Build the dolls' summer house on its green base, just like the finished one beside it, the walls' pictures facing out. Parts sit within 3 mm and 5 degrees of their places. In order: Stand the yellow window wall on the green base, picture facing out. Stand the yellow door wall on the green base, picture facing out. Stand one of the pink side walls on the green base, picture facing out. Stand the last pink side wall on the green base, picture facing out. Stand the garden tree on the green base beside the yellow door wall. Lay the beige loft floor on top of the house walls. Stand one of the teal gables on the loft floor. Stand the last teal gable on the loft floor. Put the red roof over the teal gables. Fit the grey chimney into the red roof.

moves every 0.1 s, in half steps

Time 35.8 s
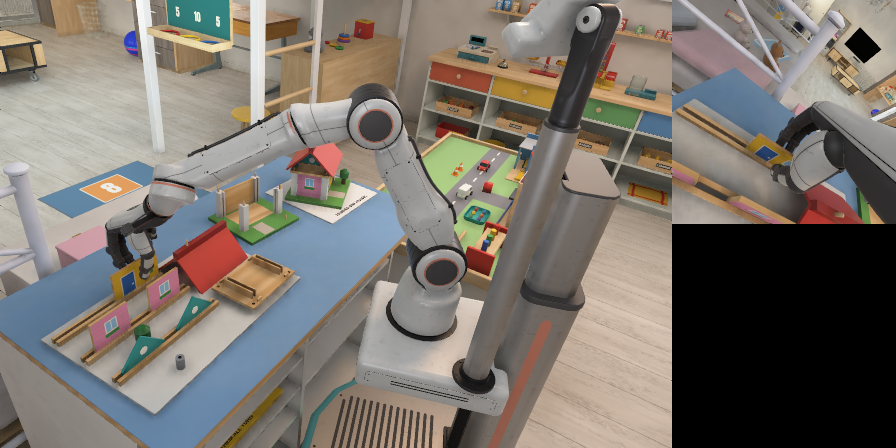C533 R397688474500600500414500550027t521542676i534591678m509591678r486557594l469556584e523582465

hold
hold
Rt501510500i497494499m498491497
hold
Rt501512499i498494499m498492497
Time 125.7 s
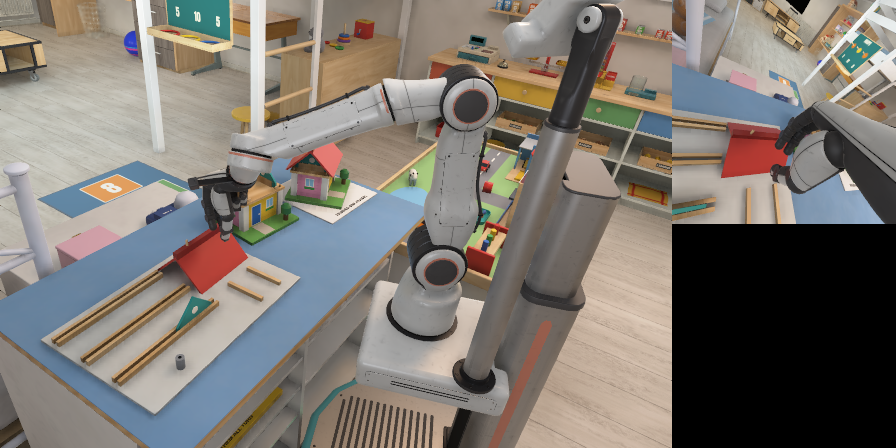C533 R444668494498600502450497587028t521541676i533591677m509591678r486557594l470556584e563570466

R485518394496462498500
R485516394496462498500
R483516394496460498500
R483518396496462498500
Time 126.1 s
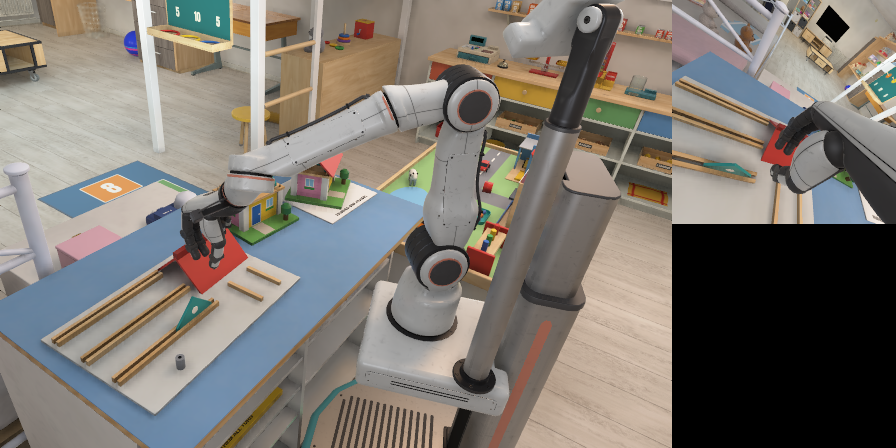C533 R440672467499600502425499566028t521541676i533591677m509591678r486557594l470556584e563570466

R485520406496466500500
R487520420496470500500
R493516446496480500500
R496512472496490500500
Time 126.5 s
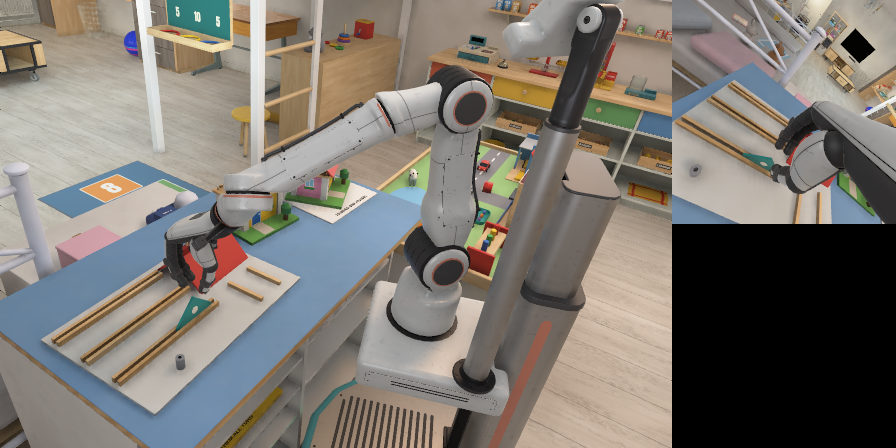C533 R437676452500600501414499551028t521541676i533591677m509591678r486557594l470556584e560570464

R498506492
hold
hold
R500498502500500500500
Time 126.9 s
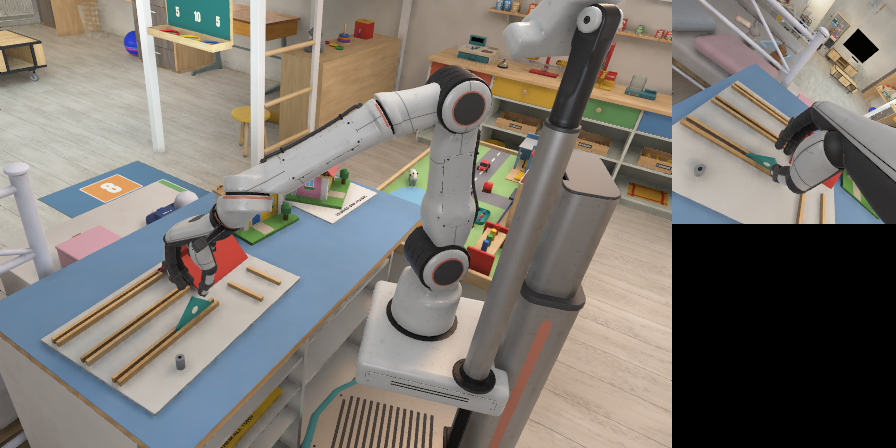C533 R437677451500600500414500550028t521541676i533591677m509591678r486557594l470556584e559570464

hold
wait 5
R502500502
R502500504
hold
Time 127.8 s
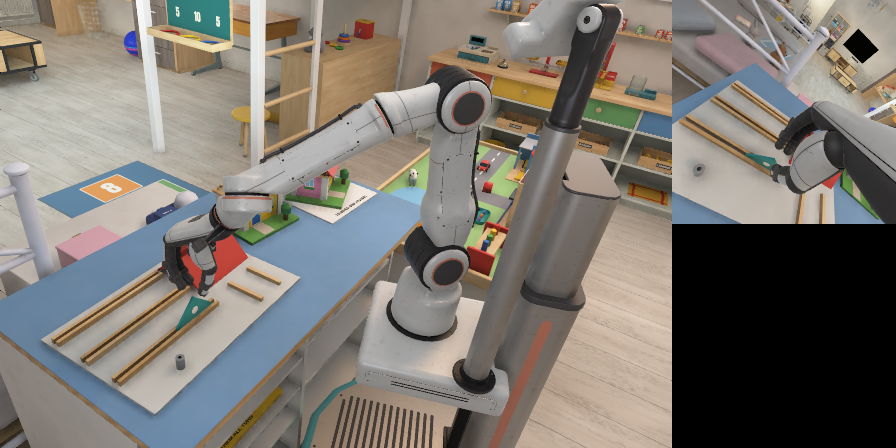C533 R437677452500600500414500550028t521541676i533591677m509592678r486557594l470556584e559570464

R500498502
hold
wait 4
R502506502
R500516502
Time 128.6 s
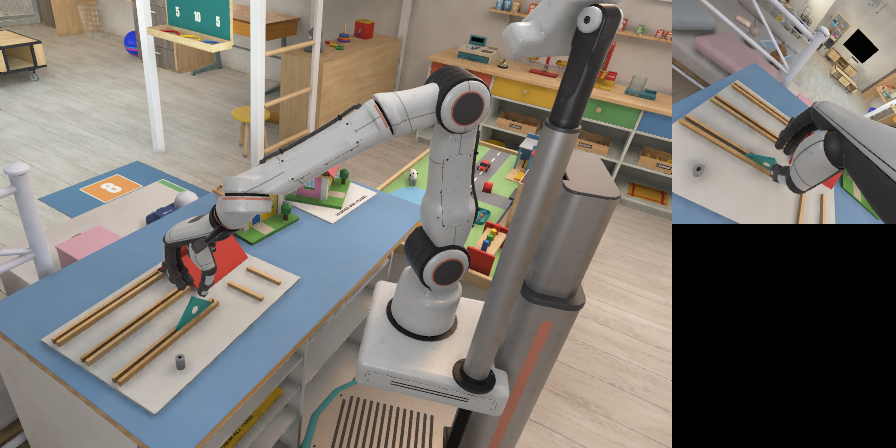C533 R437678452500600500413500550028t521541676i533591677m509592678r486557594l470556584e559570464

R500532502
R500544502
R502544502
R502536502
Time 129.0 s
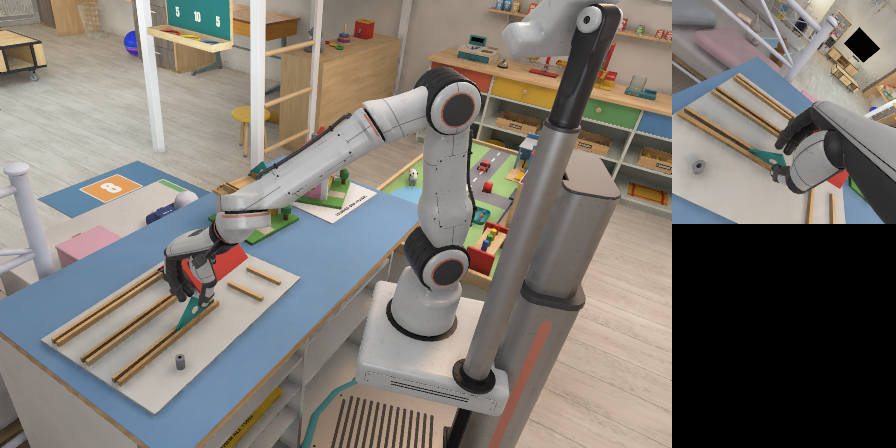C533 R436687452500600500413500550028t521541676i533591677m509592678r486557594l470556584e554571463

R502526502
R502514502
hold
hold
hold
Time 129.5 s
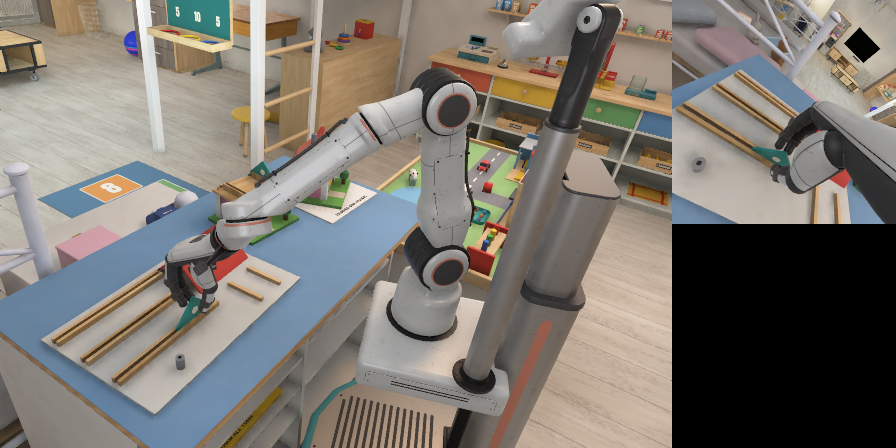C533 R436690452500600500413500550028t521541676i533591677m509592678r486557594l470556584e552571462

Rt500508500i498496500m498492497
hold
Rt500508500i498495500m498492497
Rt501510499i499494499m499493498
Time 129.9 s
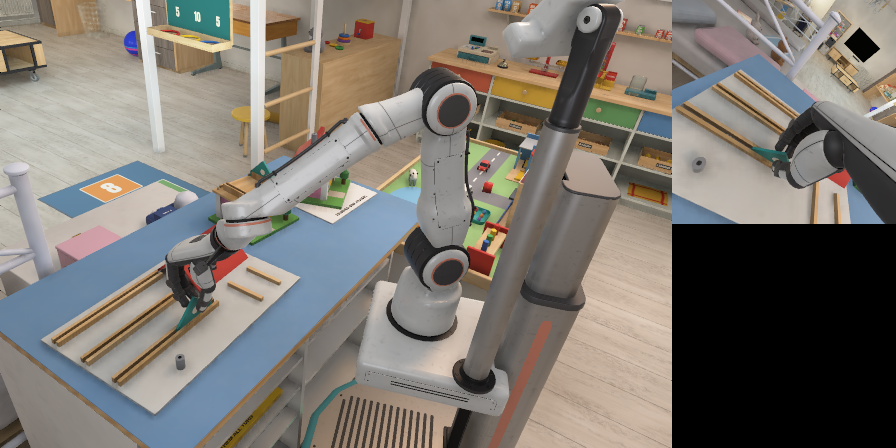C533 R436690452500600500413500550012t521550676i531585678m507582675r486557594l470556584e552571462

Rt502511498i499493498m499494498
Rt502512498i499493498m499494498
Rt502512497i499494498m499494498
Rt502513497i499494499
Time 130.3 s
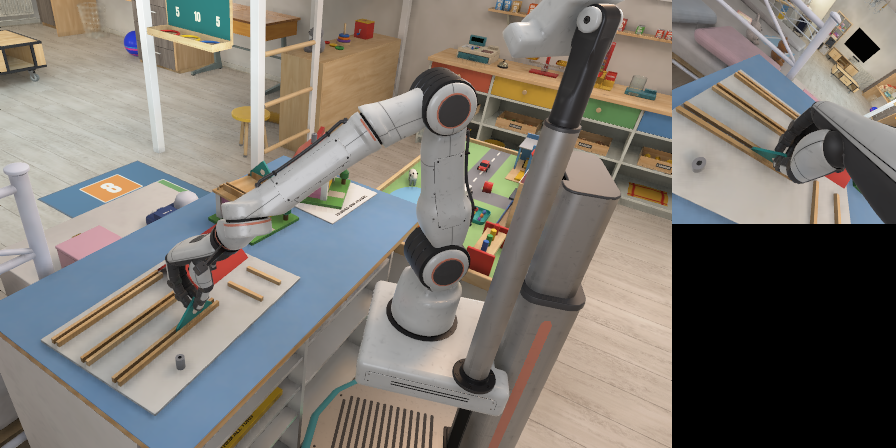C533 R436690452500600500413500550001t522557676i530580676m505580675r486557594l470556584e552571462

Rt502516495m501493497
Rt502518493i500493498m501492496
Rt502519493i500491497m502492496
Rt502520492
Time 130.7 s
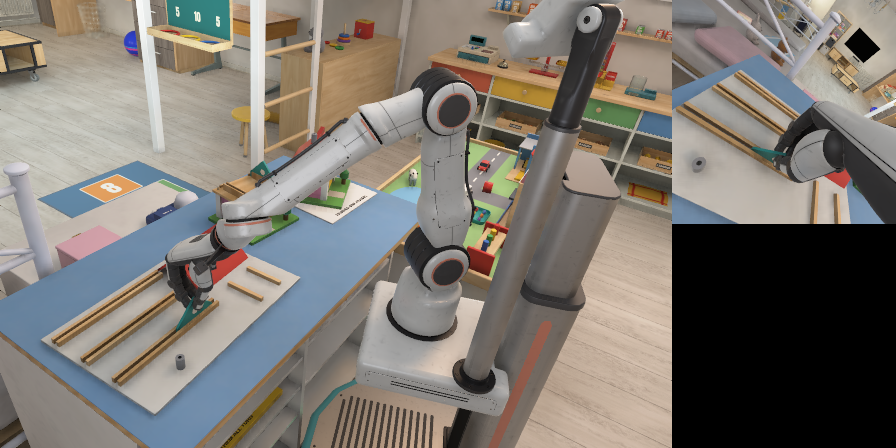C533 R436690452500600500413500550001t522558676i531580677m506580675r486557594l470556584e552571462

hold
R502490500
R502478502
R500460510500496500500
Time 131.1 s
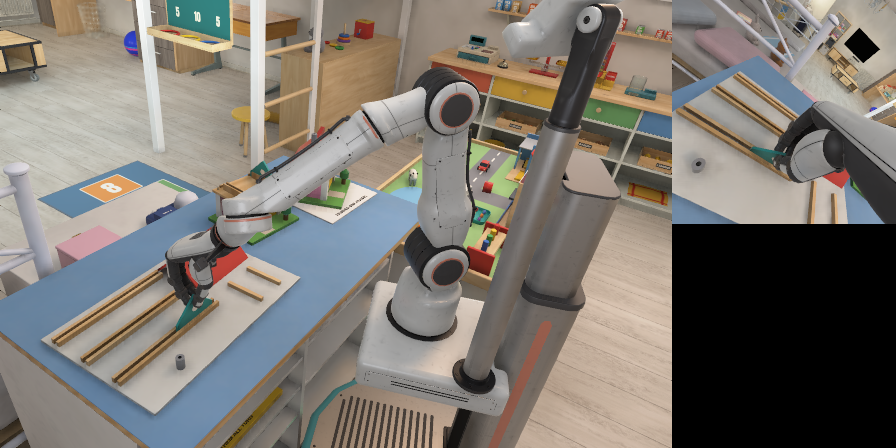C533 R437687452500600500413500550001t523558676i531580677m507580675r486557594l470556584e554571463

R500448520500492500500
R502446542500484500500
R503452562498476500500
R505462572498474500500
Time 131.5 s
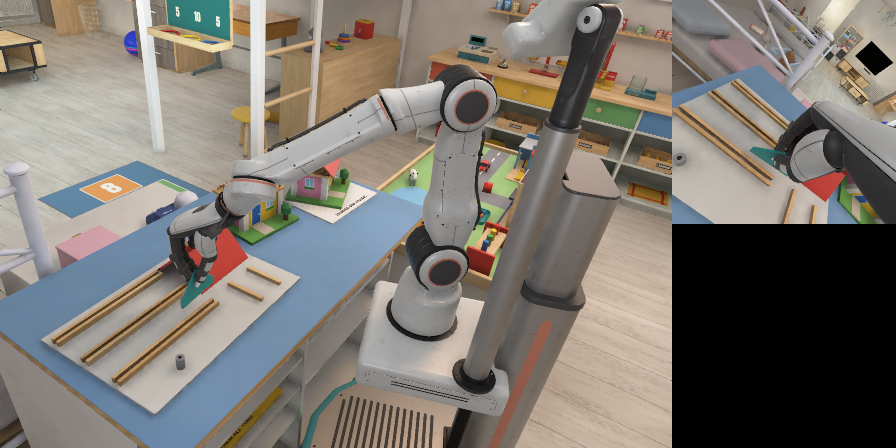C533 R437677460500600500408500539000t523558676i531581677m507580675r486557594l470556584e562570466

R505470570500474500500
R503474568500474500500
R501476564500476502500
R503478560502478502500
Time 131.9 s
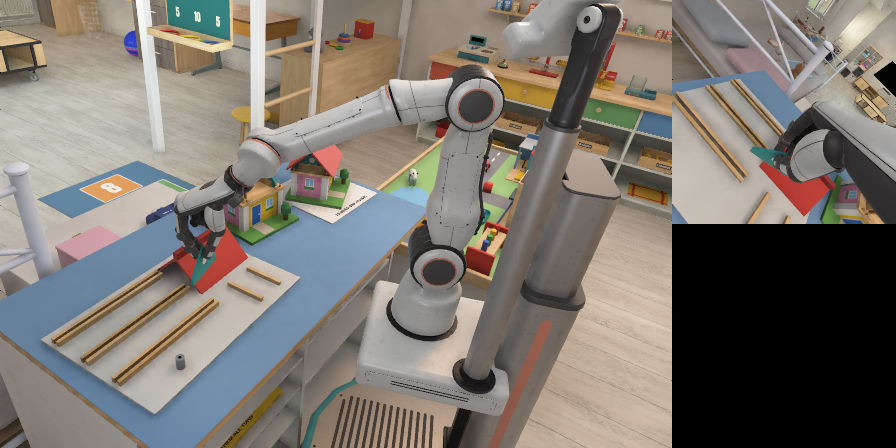C533 R438671476500600500402500519000t523559676i531581677m507580675r486557594l470556584e567569466

R505476562502478500500
R503478562500478500500
R503478564500476500500
R503480566500474500500
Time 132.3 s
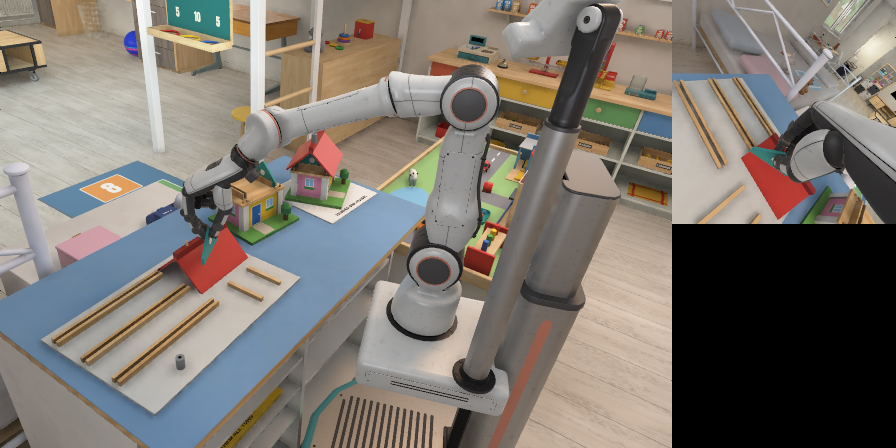C533 R438666490500600500400500501000t523559676i531581677m507580675r486557594l470556584e566570467

R503480570500472500500
R503484580500468500500
R505484592500464500500
R505484598500462500500
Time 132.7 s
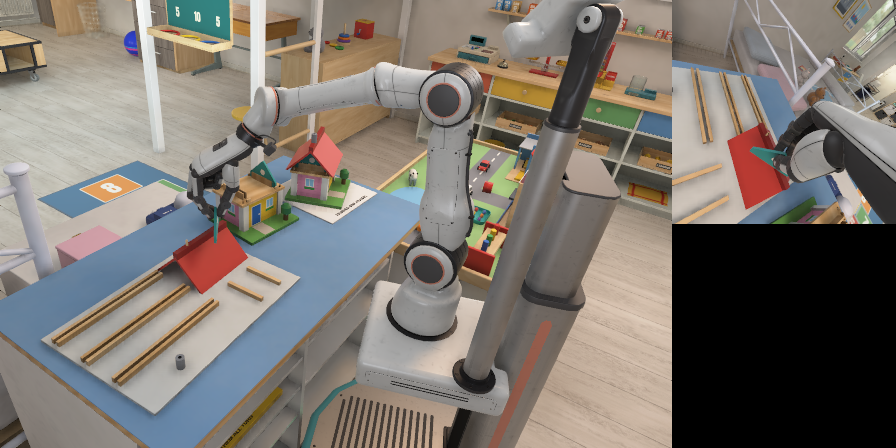C533 R439663508499600499403499477000t523559676i531581677m507580675r486557594l470556584e558570472

R505484600500462500500
R505486600500462500500
R505488598502462498500
R505488594502462498500
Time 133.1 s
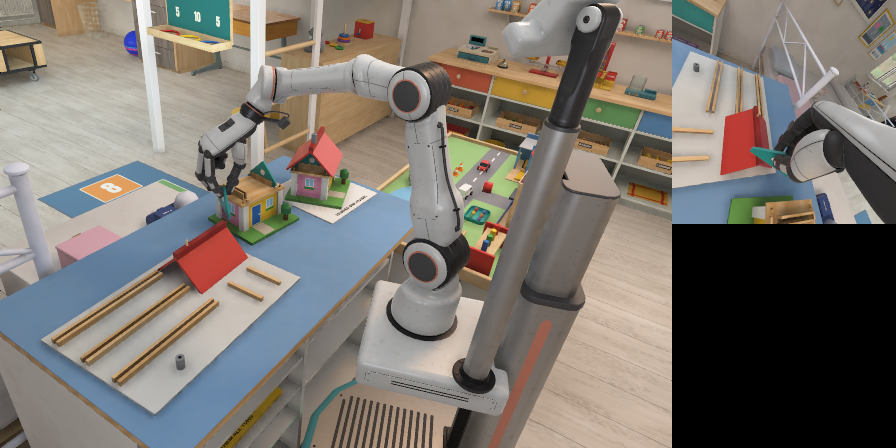C533 R440659530499600500414499450000t523559676i531581677m507580675r486557594l470556584e546574484

R505488590500464498500
R505490584500468498500
R505492578500470498500
R503494572502472498500
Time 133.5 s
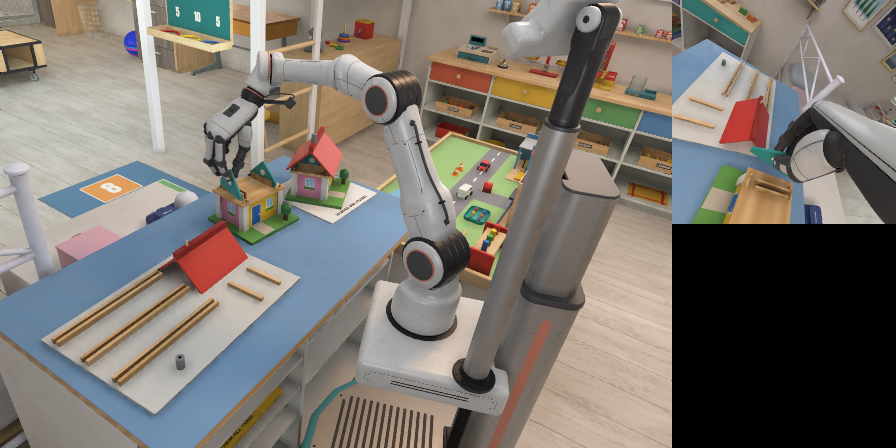C533 R441657548499600499428498430000t523559676i531581677m507580675r486557594l470556584e535583500

R503494566502474498500
R503498554502478498500
R504502540502482498500
R502504526502488496500
